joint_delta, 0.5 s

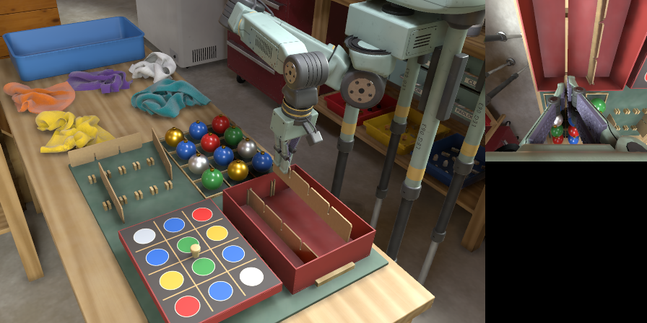R joints 50 112 -73 132 -64 96 -6, 533 86 138, 1 -16 -99, 100 0 1, 2. Torso joints 577. Base. Camera 1076 776 751, -43 -69 -58, -86 52 2

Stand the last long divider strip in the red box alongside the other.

R496489481506487490498498 B500500500
